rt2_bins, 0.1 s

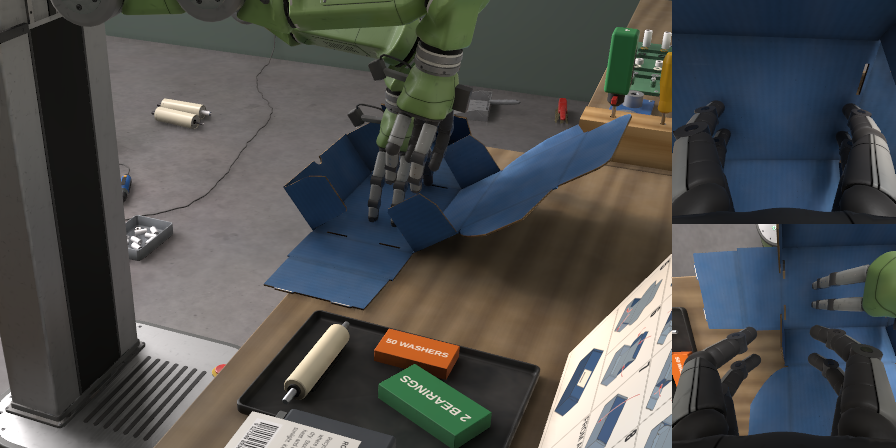R 596 -102 884, -16 1 -99, 4 100 0, 59, tips 18 -37 146, 18 37 146, -18 37 146, -18 -37 147. L 536 42 766, 0 3 -100, 4 100 3, 126, tips 19 74 147, 18 -75 146, -18 -74 146, -18 74 146. Base. Camera 933 -1233 1409, -33 82 -46, 93 38 1

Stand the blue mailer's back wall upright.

0 128 128 128 128 128 128 136 128 128 128 128 128 128 128 128 128 128 128 128 128 128 125 127 128 128 0 128 128 128 128 128 128 128 128 128 128 128 128 128 128 128
